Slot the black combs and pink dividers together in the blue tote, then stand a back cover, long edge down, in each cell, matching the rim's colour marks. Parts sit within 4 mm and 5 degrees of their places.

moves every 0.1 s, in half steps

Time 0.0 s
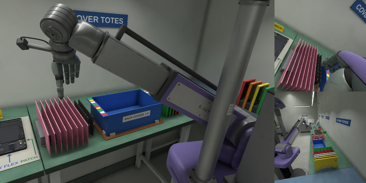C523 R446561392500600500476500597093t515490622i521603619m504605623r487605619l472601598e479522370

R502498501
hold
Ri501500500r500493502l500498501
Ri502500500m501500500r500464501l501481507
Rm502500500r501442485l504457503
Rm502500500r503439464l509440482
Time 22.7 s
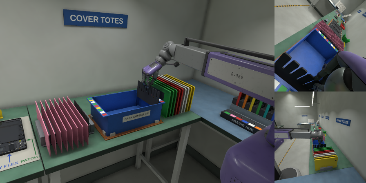C523 R525593491493599509415499447000t514541622i523554621m506554622r492529564l483531556e559542481

R500548497504500493500
R500546497509500486500
R499544499514500480500
R499542499516500476500
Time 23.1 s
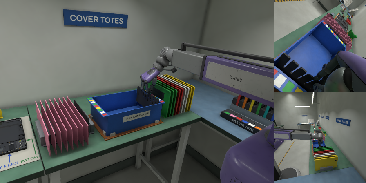C523 R525602491502599514415509448000t514541622i523554621m506554622r492529564l483531556e556548478

R497540497514500478500
R499534499509500486500
R500526500t501511496i500496499m500495498r500500499
R503514500t500504498i500499499m500498499
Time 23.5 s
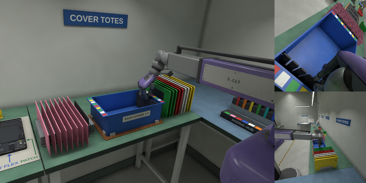C523 R525609491512597521417521449000t514540622i523554621m506554622r492529564l483531556e551551475

R501506499t500500499i500501500m500501500r499500500l500500499
R501502499t500500499r499500500l500500499
R499500499t501500500i500501500m500502500r500500499l500500501
R501498499t500499500i500501500r501500500l500500501
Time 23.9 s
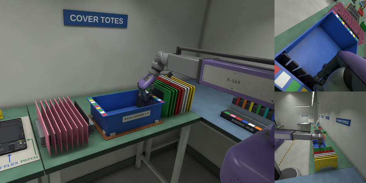C523 R524609491512597521417521449001t514538622i523555621m506555622r491528564l483531556e550552475

R501498499t500497500i500503501m500503500r500500501
Rt500495500i500505501m500504500r500500503l500499504
Rt501494500i500505501m500504500r500501506l501499507
Rm500503501l500499508
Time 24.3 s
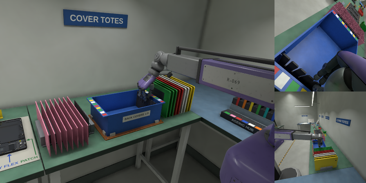C523 R524609490512597521417521449008t514536621i523559622m506559622r492529568l483530559e550552475

R503490500t501495501r499503506l500501508
R503476500t501495501i501501500r499502505l500501506
R494460494t500498501i501498500m500498500r499501506l500502507
R479448487t500505499i500498500m500498499r500500503l500501504
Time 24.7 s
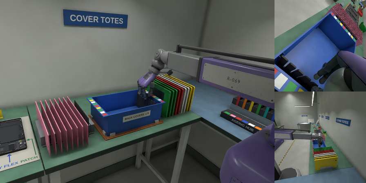C523 R524605490512597521417521449013t515532622i524560622m506560623r491531576l482531568e550548475

R451454472499500504500t501513496i499495499m500495498r500499498l501501500
R420474455497500506500t502518494i499493498m500493497r500499496l502499496
R399492445496500507500t500499501i501500500m500500501r500500501l500501502
R391496439494498508500t499497502i500499500m500501501r500500501l500501503
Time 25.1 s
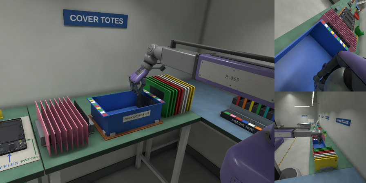C523 R509600482509598519416518448000t516545619i523556621m506555621r491530576l483531567e539544469

R392496441496498510500t499492503i500503501m500503502r500501502l500501502
R393498442496498510500l500501502
R393498442496500510500
R392498441494500508500
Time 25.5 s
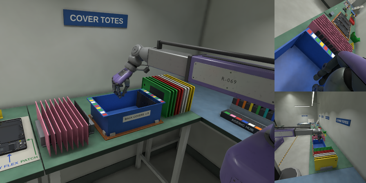C523 R487599471504599516416512447006t515537622i523558622m506558623r491532578l482532570e522545461

R393496439494500508500
R393496439496498510500
R393496442496498510500
R392496441496500510500
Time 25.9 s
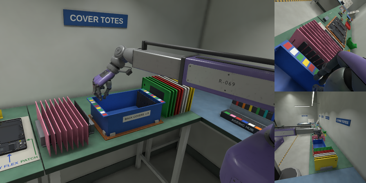C523 R465599459499599513416506446006t515537622i523558622m506558623r491532578l482532570e505546452

R399502445496500510500
R413510451497500508500
R438520465497500506500
R468526481
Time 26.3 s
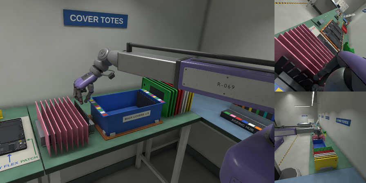C523 R446601449494599511416501446006t515537622i523559622m506558623r491532578l482532570e490549446

R490524493
hold
R503502500
hold
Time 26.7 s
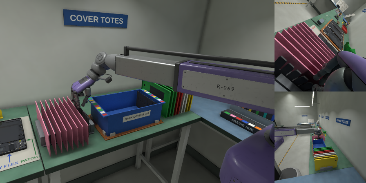C523 R445605448494599510416500446006t515537622i523558622m506558623r491532578l482532570e489552445

hold
R504508499
R506518497t500502500i500499500m500498500
R504524499t500505500i500496499m500495500
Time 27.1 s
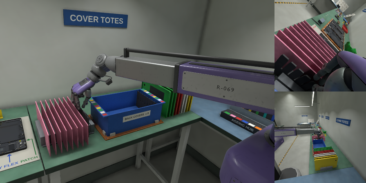C523 R445607448494599510416500446005t515538622i523558622m506557623r491532578l482532570e489554445

R503520500m500495500
R503512500t500504500i500496499m500495500
Rt500499500i500496499m500500499
Rt501506498i500499500m500496498l501500500
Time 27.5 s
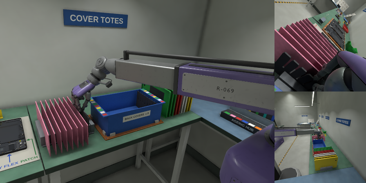C523 R445610448494599510416500446001t515539622i524554621m506555623r491532578l482532570e489556445

Rt502513495i499497499m499493496r500499496l501499497
Rt502518492i498494498m499490495l502499496
Rr500499496
Rr500499496l502499496
R503490500i499493498r500499496l501499496
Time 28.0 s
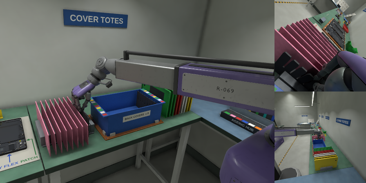C523 R445610448494599510416500446000t515541622i523554621m506554623r492530574l483531566e489557445

R503476500r500499496l501499496
R503454500r500499496l501499496
R503430500r500499496l501500497
R503416500r500499496
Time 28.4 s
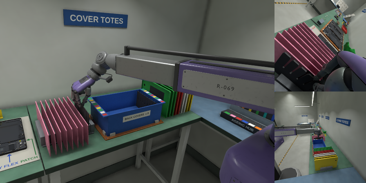C523 R445602448494599510416500446000t515541622i524554621m506554623r492529570l484530560e490550445

R501404499r500499496l500501498
R506404500
R510402502r500500496l500501498
R534422509
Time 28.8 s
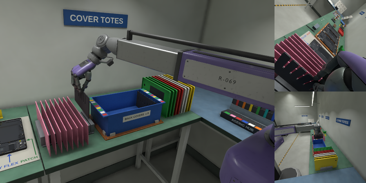C523 R446583448494599510416500446000t515541622i524554621m506554623r492528566l483531558e490534445

R573456521
R599488530r500500497
R600502528
R580504522
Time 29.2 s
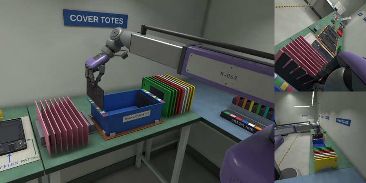C523 R462578453493599510416500446000t515541622i524554621m506554623r492528564l483531556e505529448

R556504515
R535502510
R517500503
hold
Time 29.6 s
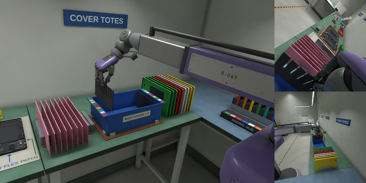C523 R470579455493599510416500446000t515541622i524554621m506554623r492528564l483531556e512530450

hold
R501506501499500499500
R501518501497500497500
R501526501
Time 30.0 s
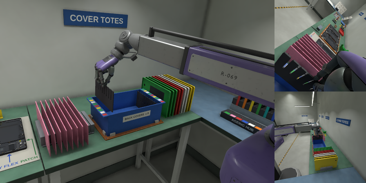C523 R470581455495599509416500446000t515541622i524554621m506554623r492528564l483531556e512532451

R503526500
R503528500
R503530500
R501520499
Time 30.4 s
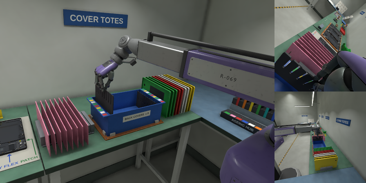C523 R470587456495599509416501446000t515541622i524554621m506554623r492528564l483531556e511536451

hold
hold
hold
R503506500
R506516500
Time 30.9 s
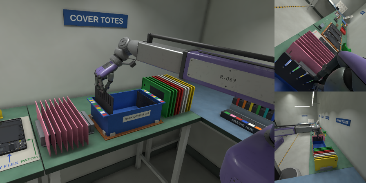C523 R470588455495599509416501446000t515541622i524554621m506554623r492528564l483531556e511538451

R506530500
R504540499
R503546500499500504500
R503546500496500507500
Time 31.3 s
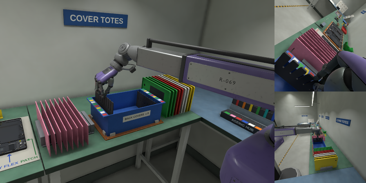C523 R470595456494599509416500446000t515541622i524554621m506554623r492528564l483531556e512544451

R504548501491500514500
R506544503487500521500
R507542502486500525500
R507540502486500522500
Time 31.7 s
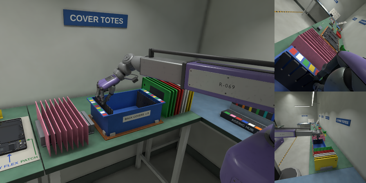C523 R470604455482598501417485446000t515541622i524554621m506554623r492528564l483531556e517555454

R504534501491500514500
R501528501t503512495i499495498m500493497
Rt501504498i499498499m500498499r500500499
R504504501t500499500i500501500m499500500r500501500
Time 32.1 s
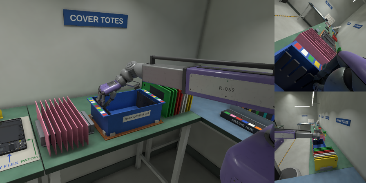C523 R470609456476597497418478447000t515541622i524554621m506554623r492528564l483531556e519562456

Rm500501500r499500500
R504500501t500499500m500501500r500500499
Rt500499500i500501500m500501500r500500499
Rt500497500i500502501m500503500
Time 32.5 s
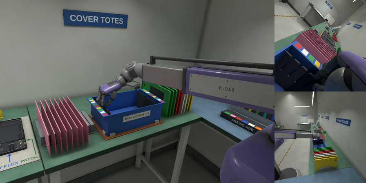C523 R470609456476597497418478447002t515539622i524557622m506556623r492529564l483531556e519562456

Rt500495500i500505501m500507499r500500503l500499504
Rm500507499r499501506l499500505
Rm500508500l500500509
Rm501506501l500500505
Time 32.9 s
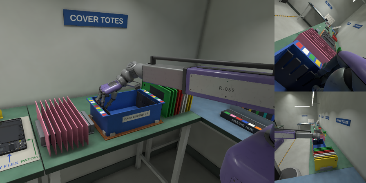C523 R471609456476597497418478447011t514535622i524561623m506560621r492530571l482531563e520562456

R501496499r500501503l500500506
R501488499r500501503l500500505
R500472497m501505502r500501503
R487456493501500499500t500503500i500497499m500503501r500501505l500502505
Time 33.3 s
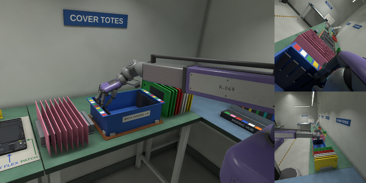C523 R470606456476597497418478447013t515534622i524561623m507565623r492531575l482530568e520560456

R463448485504500493500t501504499i499497499m499498499r500500503l500502503
R431456475509500489500t501509497i499495499m499494498r500499498l501501499
R399474462513500485500t502513494i499494498m499492497r500499496l502499496
R386492457516500482500t500497501i500505501m500501501r500501501l500501501
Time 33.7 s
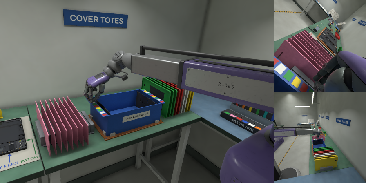C523 R455599450485599504416489446000t516545618i523555621m506558621r492530575l483531567e506551451

R390504456513500482500t499494503i501504501m501501502l500501503
R418516468510500487500m501500502
R455526482507500493500i500499500
R486526494m500498500
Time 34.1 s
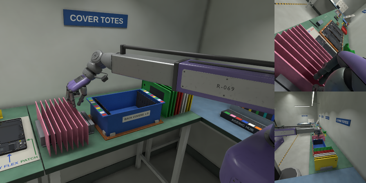C523 R440604445494599510416500446007t515537622i524560622m507559623r492532578l482532570e486550443

Ri500501500
Rt501507498i500499500m499497499r500499498l500500499
Rt501500500m500499500r500500499l500500501
Rt500499500
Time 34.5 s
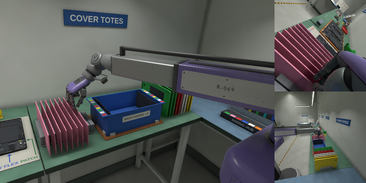C523 R440605445493599510416500446003t516540621i524559622m506557623r492532578l482532570e485552443

R503500500
R503506500m500501500
R501512501
R501516501
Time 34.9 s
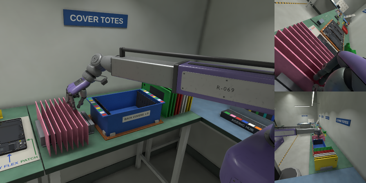C523 R440607445493599510416500446006t515537621i524558622m506558623r492532578l482532571e485553443

R501516501i500499499m500498500
R503514500t500504501i500496499m500495500
R503510500i500499500
R503506500t500504500i500502501m500495500
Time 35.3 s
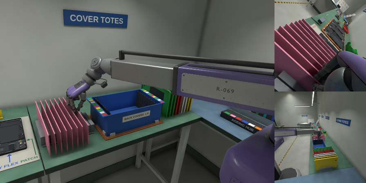C523 R440610446493599510416500446001t515539623i524556622m507555623r492532578l482532571e485556443

Rt500500499i500501501m500501500
Ri500497499
Ri500496499
Ri500496499
Ri500502500m499500500
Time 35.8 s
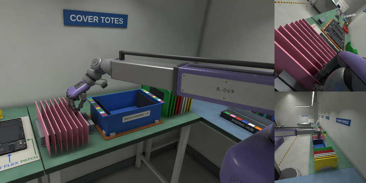C523 R440610446493599510416500446001t515538622i524555621m506555623r492532578l482532571e485557443

Rt501507498i499499500m500497499r500499498l501500499
Rt502513495i499496499m500494498r500499496l501499497
Rt502516493i498493498m500492496l502499496
Rm499492496r500499496l502499496
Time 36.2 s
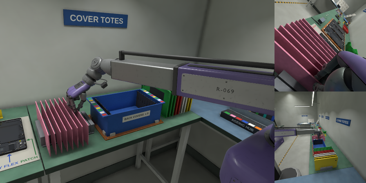C523 R440610446493599510416500446000t515541621i523554621m507554622r492531575l483531567e485557443

Ri499494498m499491496r500499496l502500496
Rr500499496l501499496
R503490500r500499496l501499496
R503474500r500499496l501499496
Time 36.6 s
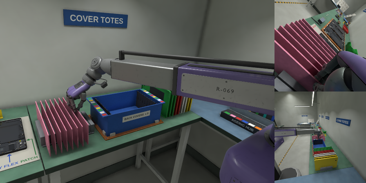C523 R440609446493599510416500446000t515541621i524554621m507554623r492530571l484530562e485556443

R503450500t501515494r500499496
R503424500r500499496l500500498
R504406499r500499496
R503396500
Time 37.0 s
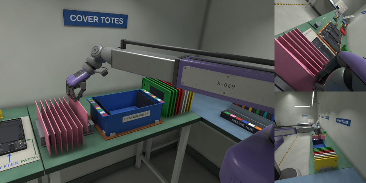C523 R440594446493599510416500446000t515541621i524554621m507554623r492528567l483530559e485545443

R508398500500506500500r499500496l501501499
R523404503500514500500
R547426505500528500500
R569462511500544500500l500501500
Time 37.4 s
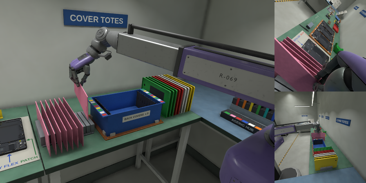C523 R446577447495599511409500458000t515541621i524554621m507554623r492529565l483530557e490529441

R585488512499554501500
R590500513500558500500
R592502514500560500500
R590502515500560500500
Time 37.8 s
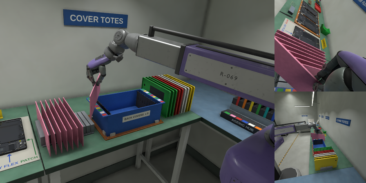C523 R464578450499599512400500497000t515541621i524554621m507554623r492529564l482531557e509529433

R589502514500560500500
R589500514501560499500
R592500514501560499500
R590500515501558499500
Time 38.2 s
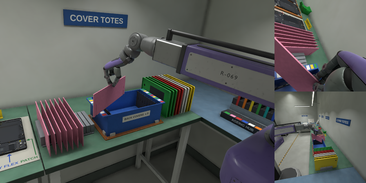C523 R482578453504599511408499538000t515541621i524554621m507554623r492529564l482531557e524530424

R590502515501558499500
R590502515500560497500
R587502515500558497500
R582500515501554499500
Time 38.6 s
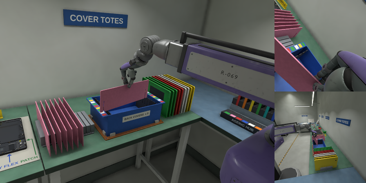C523 R499579455508599508430500571000t515541621i524554621m507554623r492529564l482531557e535530418

R568500512501544499500
R549500508501532499500
R530500505500520497500
hold
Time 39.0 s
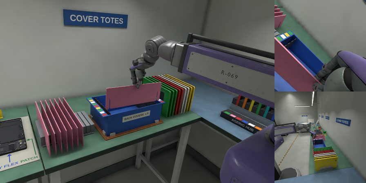C523 R508579457510599506446500584000t515541621i524554621m507554623r492529564l482531557e540531415

R504498501
Rm498491495r500500498l501500500
hold
hold
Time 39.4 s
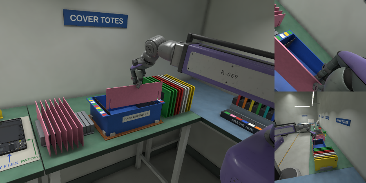C523 R508579457511599507446500584000t515541621i524554621m506553622r492529564l483531556e539530415

hold
hold
R501500501
hold
R503500500
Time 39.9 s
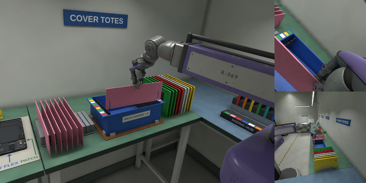C523 R508579457511599507446500584000t515541621i524554621m506553622r492529564l483531556e539531415

hold
hold
R503506500500492503500
R503514500499486504500
R503522500500488503500
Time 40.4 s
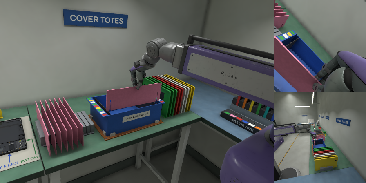C523 R508581457509599507441500581000t515541621i524554621m506553622r492529564l483531556e541532416

R503524500
R503528500
R501530501
R501532501
